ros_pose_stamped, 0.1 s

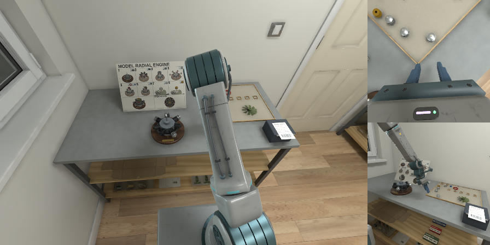R 630 -88 77, 32 -26 -91, -66 -75 -1, 42. Base. Head -5 48. Camera 2 143 768, 67 -6 -74, -9 -100 0
pose: {position: {x: 0.6304, y: -0.0880, z: 0.0774}, orientation: {x: 0.914, y: -0.346, z: 0.199, w: 0.069}}
gripper: {position: 0.0424}
base: {forward: 0.0000, left: 0.0000, turn_left: 0.000}
head: {pan: -0.086, tilt: 0.837}

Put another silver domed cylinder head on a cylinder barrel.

pose: {position: {x: 0.6455, y: -0.1118, z: 0.0745}, orientation: {x: 0.933, y: -0.227, z: 0.272, w: 0.060}}
